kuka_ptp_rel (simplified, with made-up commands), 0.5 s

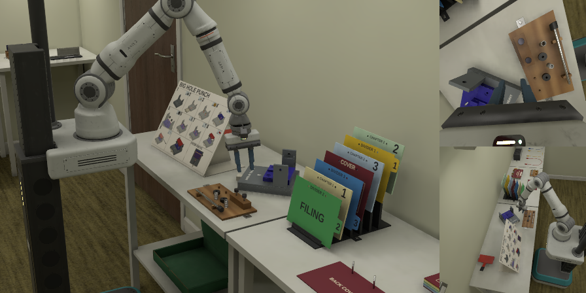R joints 31 40 115 -6 18 -99, 486 -266 111, 9 -9 -99, -96 27 -11, 33. Torso joints 602. Base. Camera -389 -1879 850, 41 85 -34, 90 -43 0

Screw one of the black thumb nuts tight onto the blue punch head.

PTP_REL {A1 4.58, A2 -0.01, A3 3.50, A4 2.77, A5 -0.47, A6 12.39}
